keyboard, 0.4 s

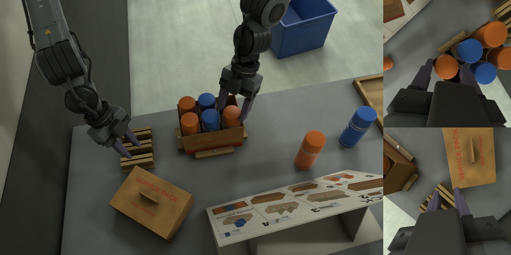R -236 674 371, 30 94 -17, -50 0 -86, 30. L 45 663 468, -23 93 -30, -80 0 60, 61. Base. Camera 819, -9 84 53, 99 10 0

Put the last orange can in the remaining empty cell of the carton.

L> d44 r36 s20 z12
